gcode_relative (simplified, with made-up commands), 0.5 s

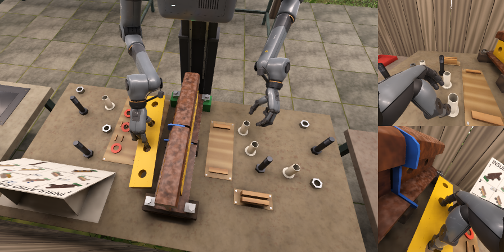R 485 -143 73, 2 15 -99, 100 -6 1, 54, tips 15 -2 124, 28 95 126, 6 44 67, -13 53 106. L 345 305 100, 29 -47 -83, -86 -51 -1, 48, tips 17 -15 123, 26 -79 125, 6 -79 125, -13 -40 67. Base. Camera 840 87 795, -51 -8 -86, -15 99 0

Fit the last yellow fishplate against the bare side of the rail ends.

T1 G91 G1 X2.8 Y8.9 Z16.6 A22.0 B2.8 C-5.0 S39.4
T2 G91 G1 X0.0 Y0.0 Z0.0 A0.0 B0.0 C0.0 S47.6
